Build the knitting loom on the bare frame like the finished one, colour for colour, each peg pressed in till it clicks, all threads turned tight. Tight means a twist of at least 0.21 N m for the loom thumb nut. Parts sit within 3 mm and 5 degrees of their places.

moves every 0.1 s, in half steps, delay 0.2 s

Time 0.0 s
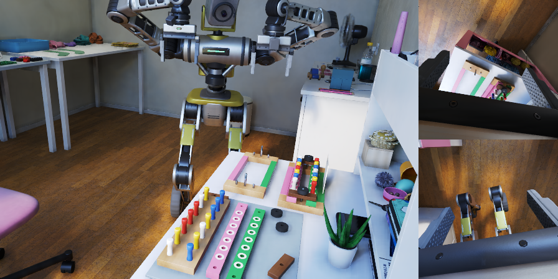C521 R479539555500600500400500507110e417497590 L559543542500600500600500493110e616499586

hold
B500500497
B500500488
B500500476
B500500464
R497500500 L498500499 B500500454
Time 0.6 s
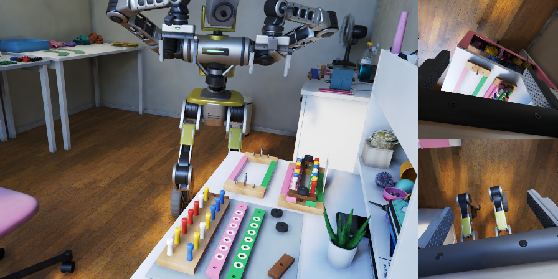C521 R477539556500600500400500509110e416497592 L557543541500600500600500491110e615499584

B500500445
L497500500 B500500437
B500500430
B500500426
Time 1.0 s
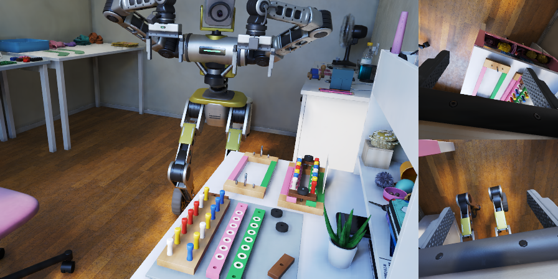C521 R463539562500600500403500524110e409497605 L540544536500600500597500476110e605499571

B500500423
B500500423
B500500424
B500500427
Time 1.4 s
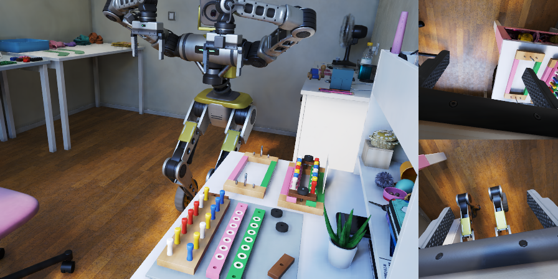C521 R445539576500600500411500545110e402497630 L514544533500600500589500455110e585499553

B500500432
B500500439
B500500448
B500500457
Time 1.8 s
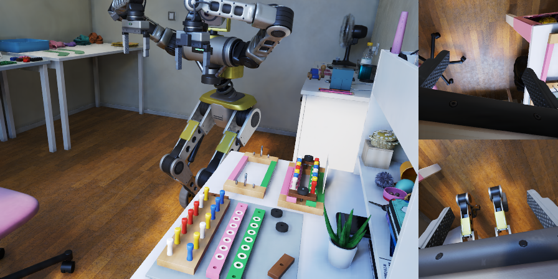C521 R431539593500600500423500563110e401497655 L489543536500600500577500437110e562499540

B500500468
L501500498 B500500480
R501500498 B500500491
L503500500
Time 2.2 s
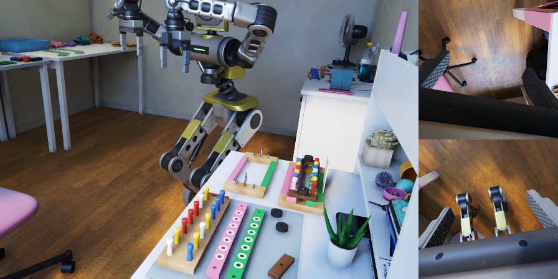C521 R425539604500600500431500572110e403497670 L475543540500600500569500428110e547499535

R501500498
hold
hold
hold
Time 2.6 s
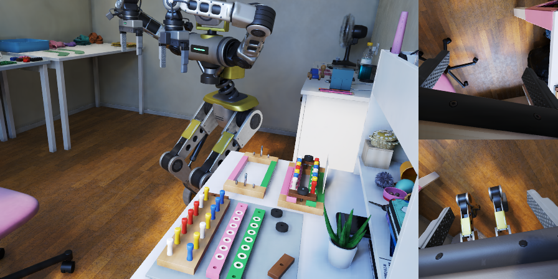C521 R424539604500600500431500573110e403497672 L475543540500600500569500427110e546499534

B503500502
B510500506
B518500511
B526500516
B533501521
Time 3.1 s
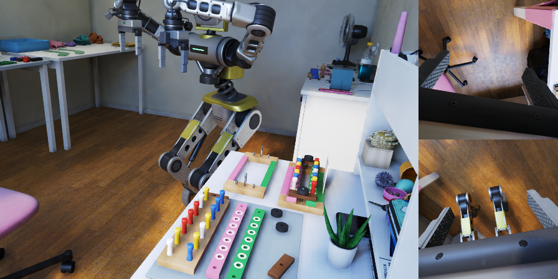C521 R423539601500600500430500572110e402497670 L474543538500600500570500428110e545499533

B540501525
L501502498 B546501529
B551501533
R501500498 B556502536
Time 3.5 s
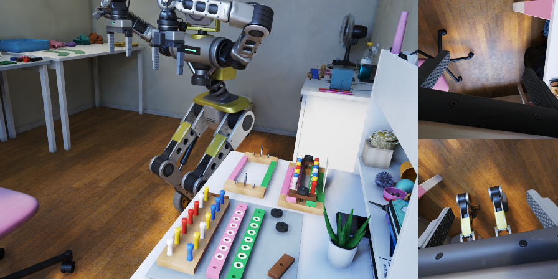C521 R416539584500600500426500567110e391497653 L471543524500600500574500433110e543499525

B561503538
B565503541
B568503543
B569502544
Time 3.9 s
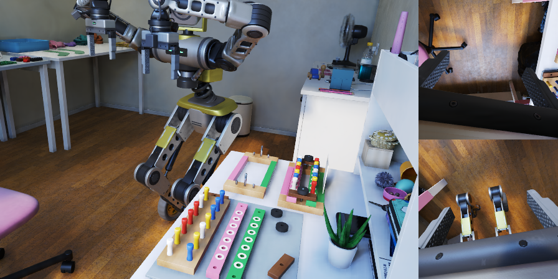C521 R406539555500600500419500558110e375497622 L468544502500600500581500442110e539500512

B570503545
B571503545
B571503545
B570503544
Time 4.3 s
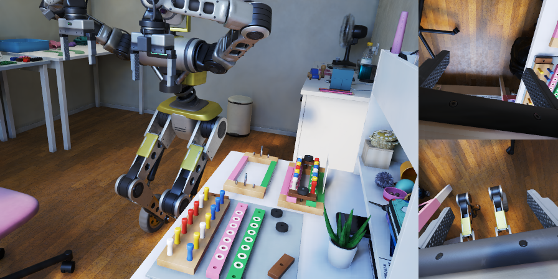C521 R399539519500600500412500547110e359497582 L468543475500600500588500453110e537500494

R500500500 B567503542
B564502540
B560502538
B556502536
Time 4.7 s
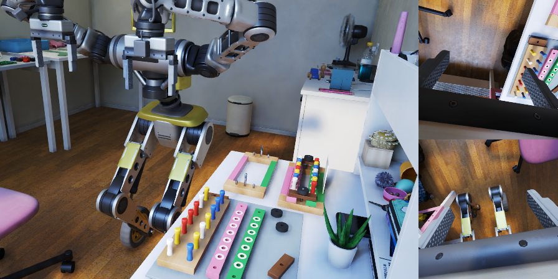C521 R397539483500600500406500535110e349497539 L471544447500600500594500465110e537500476

B550502532
B544501528
B538501524
B532500520
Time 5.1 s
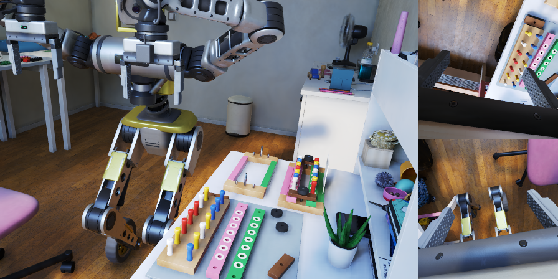C521 R399539454500600500403500525110e345497503 L476544427500600500597500475110e539500461

B525500516
R499500502 L499498502 B517500511
B509500506
hold
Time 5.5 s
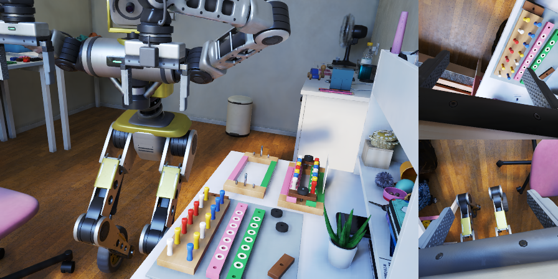C521 R401539439500600500402500519110e344497483 L479544416500600500598500481110e540500453

hold
L500500500
hold
hold
